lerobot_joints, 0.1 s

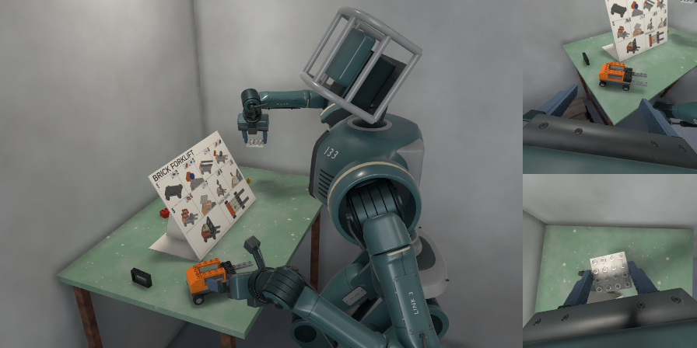R joints 86 93 -82 107 -115 101 105, 342 -582 210, -3 -46 -89, -100 7 -1, 63. L joints -22 34 24 142 -98 71 -48, 336 206 172, 51 -70 -49, -85 -48 -20, 110. Torso joints 317. Base. Camera 225 983 802, 6 -90 -43, -100 -5 -3
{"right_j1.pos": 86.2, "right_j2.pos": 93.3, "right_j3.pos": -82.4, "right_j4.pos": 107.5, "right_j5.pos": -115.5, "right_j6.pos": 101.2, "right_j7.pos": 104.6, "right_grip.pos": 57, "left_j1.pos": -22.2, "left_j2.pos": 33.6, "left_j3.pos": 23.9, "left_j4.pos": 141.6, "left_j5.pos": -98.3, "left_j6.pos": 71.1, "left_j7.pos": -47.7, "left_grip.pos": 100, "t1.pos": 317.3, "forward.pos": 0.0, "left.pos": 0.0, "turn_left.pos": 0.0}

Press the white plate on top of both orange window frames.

{"right_j1.pos": 85.3, "right_j2.pos": 92.5, "right_j3.pos": -81.4, "right_j4.pos": 116.5, "right_j5.pos": -114.7, "right_j6.pos": 100.8, "right_j7.pos": 104.6, "right_grip.pos": 48, "left_j1.pos": -22.2, "left_j2.pos": 33.6, "left_j3.pos": 23.9, "left_j4.pos": 141.6, "left_j5.pos": -98.3, "left_j6.pos": 71.1, "left_j7.pos": -47.7, "left_grip.pos": 100, "t1.pos": 317.4, "forward.pos": 0.0, "left.pos": 0.1, "turn_left.pos": 0.0}
